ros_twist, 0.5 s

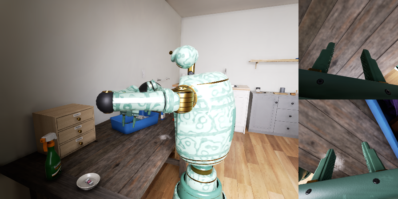R 443 -168 196, 16 4 -99, 75 -65 10, 51. L 435 117 186, 17 -6 -98, -90 -41 -13, 51. Base. Camera -92 942 539, 42 -89 -19, -91 -42 0

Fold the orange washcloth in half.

right_twist: {linear: {x: 0.000, y: 0.000, z: 0.001}, angular: {x: 0.00, y: 0.00, z: 0.00}}
right_gripper: {position: 0.051}
left_twist: {linear: {x: 0.000, y: 0.000, z: 0.000}, angular: {x: 0.00, y: 0.00, z: 0.00}}
left_gripper: {position: 0.051}
cmd_vel: {linear: {x: -0.019, y: -0.124}, angular: {z: 0.000}}
